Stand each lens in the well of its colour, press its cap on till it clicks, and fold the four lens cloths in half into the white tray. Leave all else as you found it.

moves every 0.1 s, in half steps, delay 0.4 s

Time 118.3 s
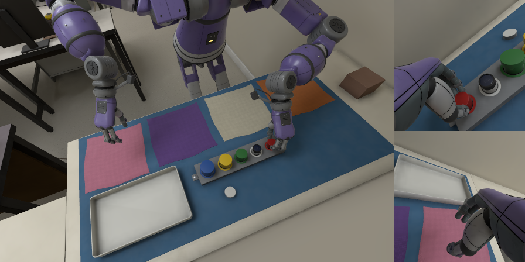C557 R419633338501600500480500402050t515514625i524579626m506579626r490540566e394541416 L556655332495600498480501598024t515474624i523435625m506435624r490457556e608604409

L501502498
hold
L500502500
hold
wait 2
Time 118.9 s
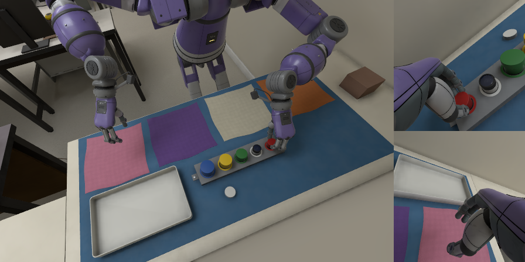C557 R419633338501600500480500402050t515514625i524579626m506579626r490540566e394541416 L556655332495600498480501598024t515474624i523435625m506435624r490457556e608604410

Lt502478494i499511497m499510497
Lt499500500i500501500m500501500
Lt500501500i500499500m500499500
Lt500501500i500498500m501498500
Lt501501500i499498500
Lt500502500i499498500m500498500
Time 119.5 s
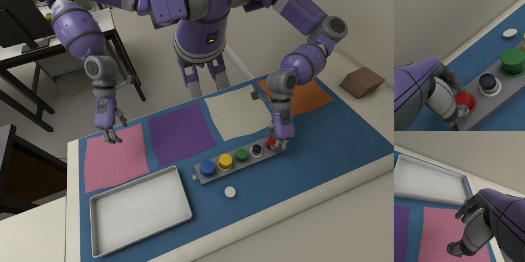C557 R419633338501600500480500402050t515514625i524579626m506579626r490540566e394541416 L556655332495600498480501598025t515475624i523435625m506434625r490457556e608604410

Lt500507500i500491500m500491500r500501504
Lt500508500i501490500m500489500r500502506
Lt500505500m500492500r500503507
Lr500501505
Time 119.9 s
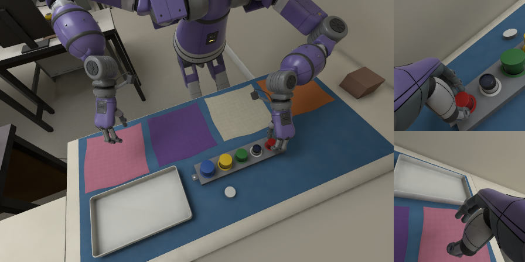C557 R419633338501600500480500402050t515514625i524579626m506579626r490540566e394541416 L556655332495600498480501598030t515478624i523432626m507432625r490457556e608604410

Lr500500504
hold
hold
hold
